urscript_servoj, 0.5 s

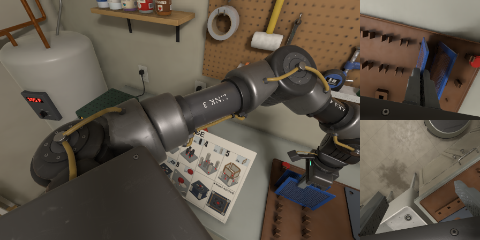R joints 147 62 -125 139 -83 29 161, 343 -390 1240, 0 0 -100, 0 100 0, 110. L joints 99 -5 -127 66 -58 23 101, 599 38 1029, 0 0 -100, 90 43 0, 3. Torso joints 882. Base. Head 54 43. Camera 99 67 1583, 43 59 -68, 81 -59 0
servoj([2.5629, 1.0820, -2.1798, 2.4275, -1.4513, 0.5004, 2.8086]) # right
rq_move(0) # right
servoj([1.7344, -0.0955, -2.2242, 1.1477, -1.0042, 0.4097, 1.7551]) # left
rq_move(248) # left
set_torso([0.882])
set_base([0.000, 0.000, 0.0000])
set_head([0.9438, 0.7545])

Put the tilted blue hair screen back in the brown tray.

servoj([1.6928, -0.0923, -2.1963, 1.1203, -1.0291, 0.3731, 1.7248]) # left
rq_move(255) # left
set_base([0.000, 0.000, -0.0003])
set_head([0.9417, 0.7546])
